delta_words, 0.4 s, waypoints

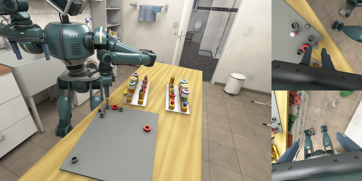R -453 231 622, 0 100 0, -100 0 -9, 110. L -135 430 651, 0 100 0, -29 0 96, 27. Base. Camera 1383, 3 52 85, 100 -6 0

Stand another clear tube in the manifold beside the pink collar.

R right 0 L down 37 B500500500
